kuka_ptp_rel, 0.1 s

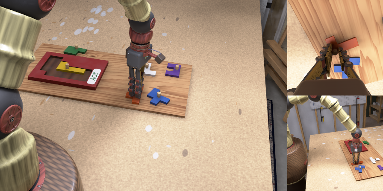R joints -4 36 33 74 -1 36 -87, 681 26 45, 0 0 -100, 100 2 0, 19. Torso joints 416. Base. Camera -283 -512 864, 70 37 -61, 51 -86 6

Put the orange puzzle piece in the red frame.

GRIP(0.0)
